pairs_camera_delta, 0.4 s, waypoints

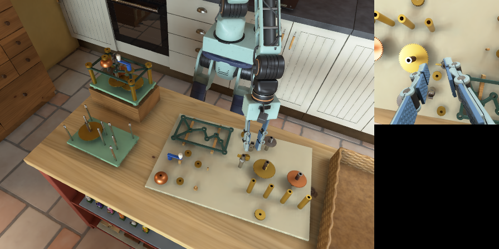R 222 67 868, 0 80 60, -100 4 -7, 29. Base. Camera 1703, 1 -63 -77

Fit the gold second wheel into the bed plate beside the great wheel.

position x=+65 y=+42 z=+25 rotation rx=-0.4 ry=-3.6 rz=-5.4 | base forward=+0 left=+0 turn_left=+0.0
